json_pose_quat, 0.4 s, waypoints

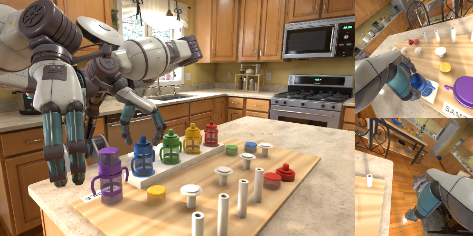R 837 -508 221, 1 1 -100, 88 -48 0, 80, tips 21 8 154, 34 109 155, 9 108 155. L 653 -205 151, 0 -2 -100, -66 -75 2, 61, tips 21 -17 153, 33 -98 154, 9 -99 154. Base. Camera 1218 -667 373, -65 73 -21, 74 67 0
{"right": {"position": [0.837, -0.508, 0.221], "rotation": [0.001, -0.860, -0.510, -0.004], "gripper": 0.080, "thumb": [0.021, 0.008, 0.154], "index": [0.034, 0.109, 0.155], "middle": [0.009, 0.108, 0.155]}, "left": {"position": [0.653, -0.205, 0.151], "rotation": [0.009, 0.935, -0.354, 0.002], "gripper": 0.061, "thumb": [0.021, -0.017, 0.153], "index": [0.033, -0.098, 0.154], "middle": [0.009, -0.099, 0.154]}, "base": [0.000, 0.000, 0.000]}

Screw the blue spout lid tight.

{"right": {"position": [0.839, -0.507, 0.221]}, "left": {"position": [0.654, -0.205, 0.150], "rotation": [-0.002, 0.996, -0.092, -0.002], "middle": [0.009, -0.098, 0.154]}}
